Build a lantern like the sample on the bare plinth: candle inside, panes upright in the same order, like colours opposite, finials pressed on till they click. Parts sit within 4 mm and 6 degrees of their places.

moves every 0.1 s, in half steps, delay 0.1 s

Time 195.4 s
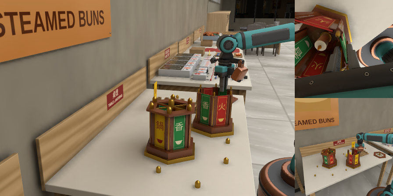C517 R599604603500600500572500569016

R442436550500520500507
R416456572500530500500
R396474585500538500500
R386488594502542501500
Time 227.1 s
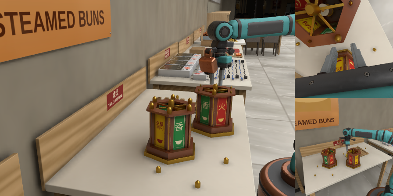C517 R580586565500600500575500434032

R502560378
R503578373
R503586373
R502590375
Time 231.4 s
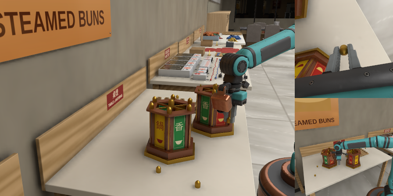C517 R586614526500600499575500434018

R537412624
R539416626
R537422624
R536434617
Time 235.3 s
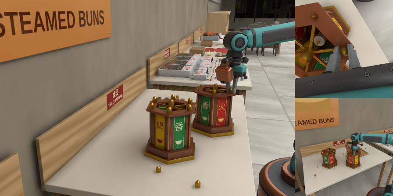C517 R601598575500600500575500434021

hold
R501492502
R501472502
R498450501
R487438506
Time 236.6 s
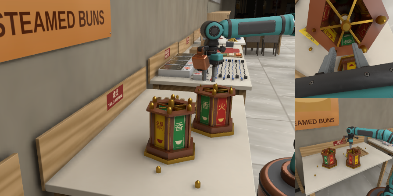C517 R573587586501600500575499434038

R366532556
R367542555
R372552554
R378568551
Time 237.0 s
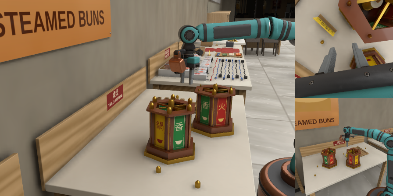C517 R549592596501600500575499434038

R388582548
R401600542
R417612536
R440620526
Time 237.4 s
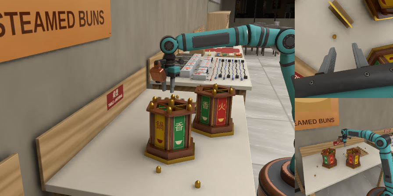C517 R530604603501600500575499434038

R459618517
R478606511
R490590506
R497566503
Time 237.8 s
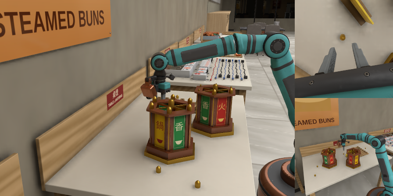C517 R519628608501600500575499434038

R501548502
R501524502
hold
hold
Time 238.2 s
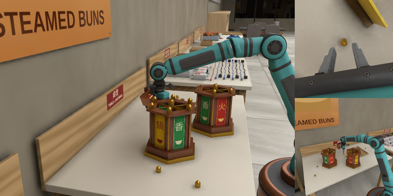C517 R518638608500600500575500434038

hold
hold
R503512500
R503526500
R503538500
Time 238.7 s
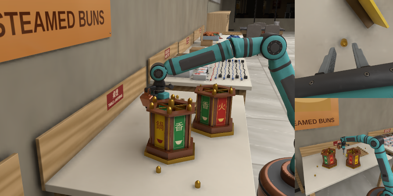C517 R518639608500600500575500434038

R501540502
R503534500
R503526500
R503514500
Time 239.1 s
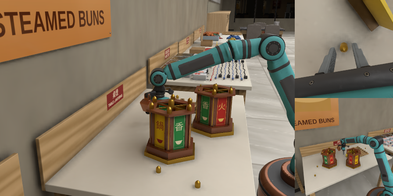C517 R518646608500600500575500434038

hold
hold
hold
R501496502500502500462
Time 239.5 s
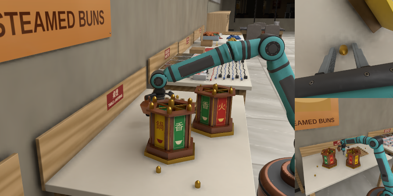C517 R518648608500600500575500434038

hold
hold
hold
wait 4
R503474500
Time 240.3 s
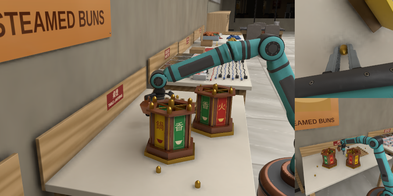C517 R518648608500600500575500433018

R506446500
R514408495
R526386490
R544370480
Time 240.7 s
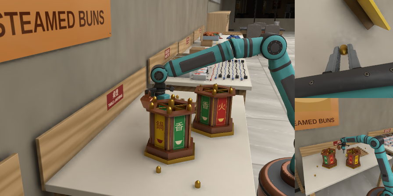C517 R519638607500600500575500433018

R558366472
R576370465
R587376460
R596384454
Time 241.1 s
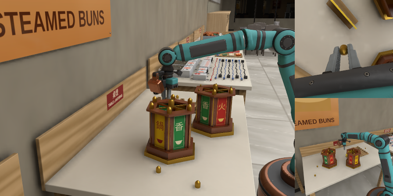C517 R528618603500600500575500433018

R602390452
R605398452
R605406452
R597422456
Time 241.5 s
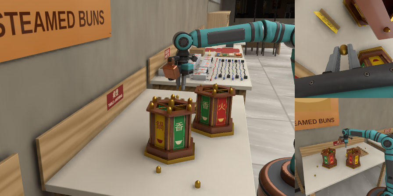C517 R545599595500600500575500434018

R589440458
R574466466
R560490474
R538512482
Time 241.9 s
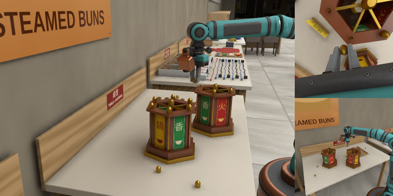C517 R562588587500600500575500433018

R520524493
R509522498
hold
hold
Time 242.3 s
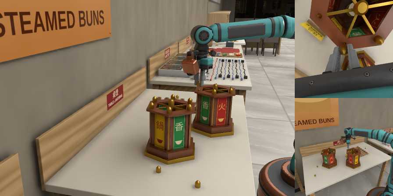C517 R565592585500600500575500433018

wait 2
R501502501
R501506501
R503510500
R503510500
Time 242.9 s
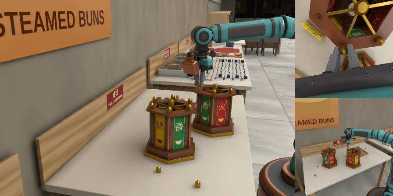C517 R565592585500600500575500433018

R504510502
R503512503
R501512501
R503512500
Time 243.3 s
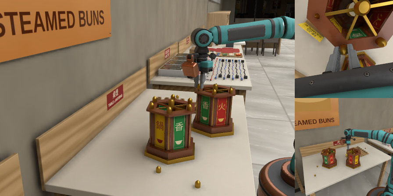C517 R565595585500600500575500433018

R503512500
R503510500
R501510501
R501514501
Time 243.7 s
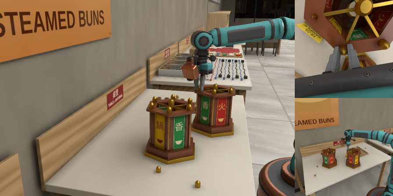C517 R565597585500600500575500433018

R501518501
R501522501
R501526501
hold
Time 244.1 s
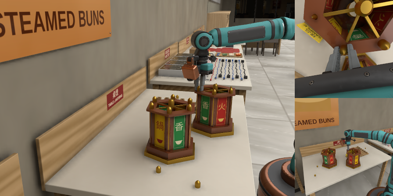C517 R565598585500600500575500433018

R501496501
hold
R503492500
hold
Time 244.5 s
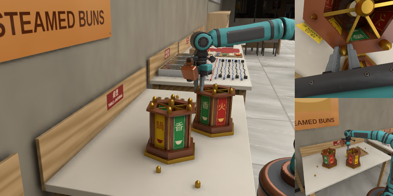C517 R565598585501600500575500433017

hold
hold
hold
R501496501500500500515
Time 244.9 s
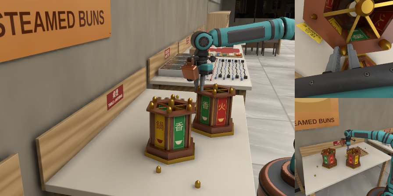C517 R565598585500600500575500433017

hold
hold
hold
R503484500
R503460500
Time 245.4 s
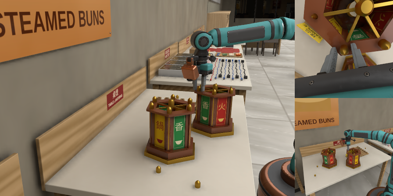C517 R565598585500600500575500433032

R502440490
R499434472
R492440440
R487452404
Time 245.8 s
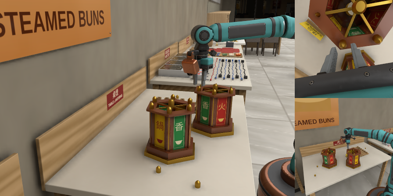C517 R565591584500600500575500433032

R483466376500500500506
R480476357
R479484347
R478490346
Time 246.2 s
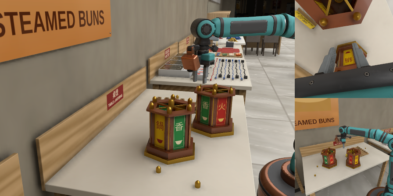C517 R562583567500600501575500433038

R479494344
R479496344
R478498343
R478500343
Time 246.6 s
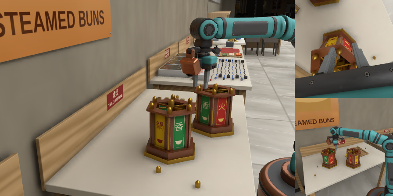C517 R558582540500600501575500433038

R478504343
R479508344
R479512344
R478518346
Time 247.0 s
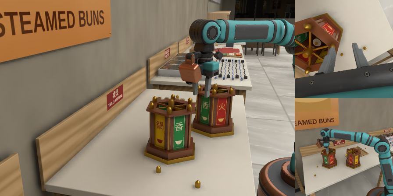C517 R554582512500600501575500433038

R479524350
R481534359
R484542377
R487548404
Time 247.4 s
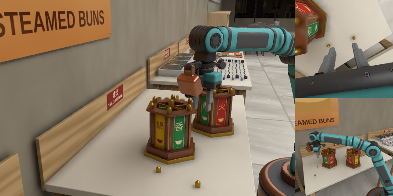C517 R549587482500600501575500433038

R491550436
R496546463
R501532483
R502516493
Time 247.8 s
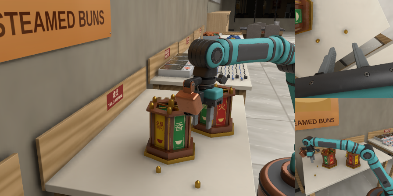C517 R547595468500600501575500434038

R501504499
hold
hold
hold
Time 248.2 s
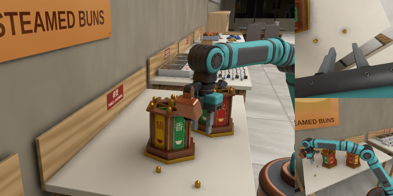C517 R547599467500600500575500433038

hold
hold
R503496503
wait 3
R503520500
R501546499
R500582494
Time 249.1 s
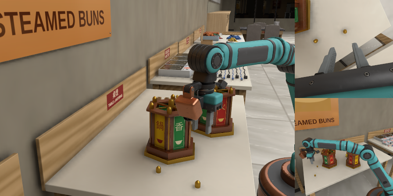C517 R547599467500600500575500433038

R499606493
R499622493
R499622493
R500608494
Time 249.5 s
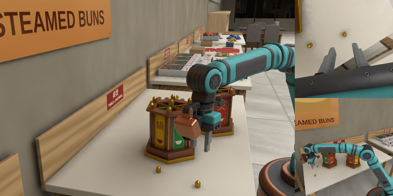C517 R546617466500600500575500433038

R499590496
R500568497
R501548499
R501526499
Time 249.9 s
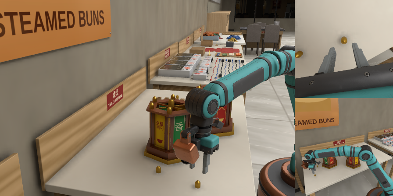C517 R546634465500600500575500433038

R503510500
hold
hold
hold
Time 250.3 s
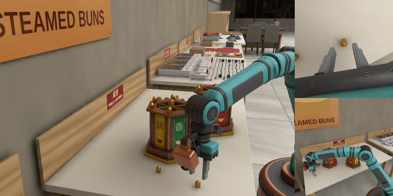C517 R546638464500600500575500433038

R501510501
R500524500
R500538500
R501540501
R501534501
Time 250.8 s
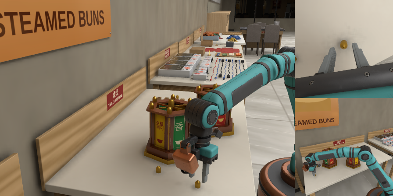C517 R546641464500600500575500433038

R503524503
R501512501
hold
R503498500
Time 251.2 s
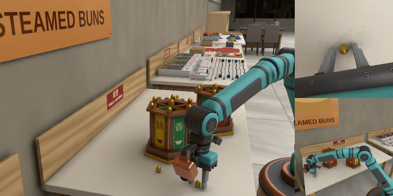C517 R545648464500600500575500433038

R503496500499500501462
hold
hold
hold
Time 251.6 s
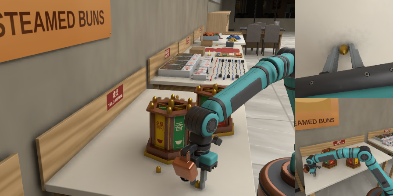C517 R545648464500600500575500433018

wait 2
R503472503
R504444504
R508406512
R514384525
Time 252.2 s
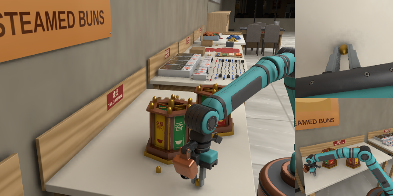C517 R546644465500600500575500433018

R524372545
R533368567
R543376588
R549388603
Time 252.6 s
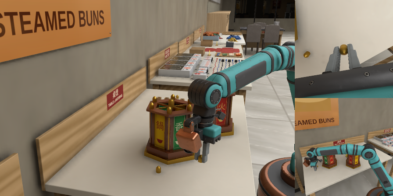C517 R549624471500600500575500433018

R552404615
R552414625501500499500
R550424632
R549432636
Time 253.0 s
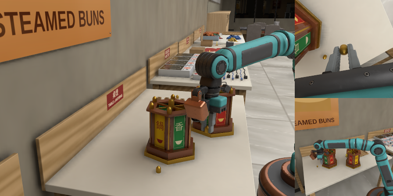C517 R557606490500600499575500434018

R547440640
R544446643
R539452647
R535456648
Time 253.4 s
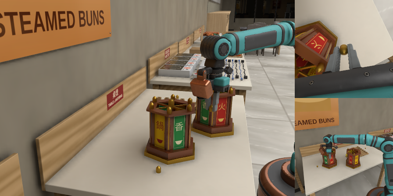C517 R564596511500600499575500434018

R529460650
R528462652
R524464653
R519466654
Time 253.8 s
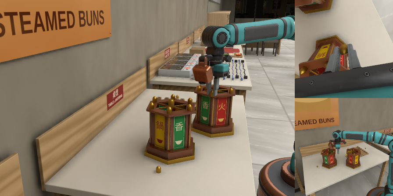C517 R570589537500600499575499434018

R512470655
R506474658
R502478659
R501484657
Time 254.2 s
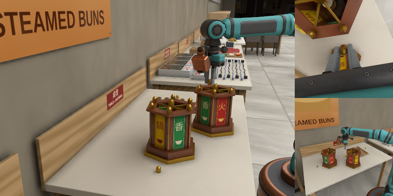C517 R573583568500600499575499434018

R497496650
R493506637
R492522614
R492536585
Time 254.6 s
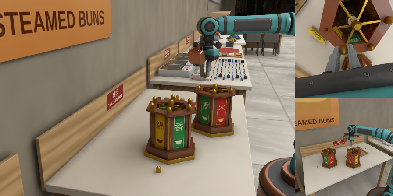C517 R572582594500600499575499433018

R496544552
R497540527
R500526508
hold
